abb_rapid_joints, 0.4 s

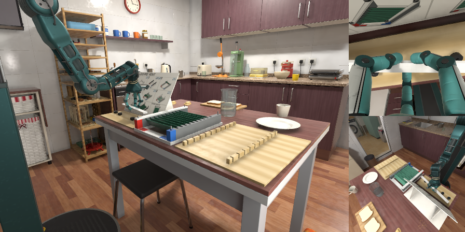R joints -10 18 94 26 -84 141, 499 120 67, -5 -2 -100, -59 -80 4, 24, tips 0 -17 149, 14 8 149, -24 14 153. Torso joints 695. Base. Camera -55 -935 322, 61 75 -26, 77 -64 -2
MoveAbsJ [-9.9,17.8,94.1,25.9,-84.3,140.7], vmax, fine, tool0;
g_MoveTo 23.8;
Set_thumb [0.0,-17.4,148.8];
Set_index [13.9,8.0,148.7];
Set_middle [-23.5,13.6,152.6];
Set_torso [695.0];
Set_base [0.0,0.0,0.0];

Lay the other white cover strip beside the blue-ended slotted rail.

MoveAbsJ [1.7,17.9,102.3,32.8,-96.1,134.8], vmax, fine, tool0;
g_MoveTo 7.9;
Set_thumb [0.0,-11.4,146.8];
Set_index [3.9,2.0,143.7];
Set_middle [-2.5,1.6,142.6];
Set_base [0.1,0.0,0.0];
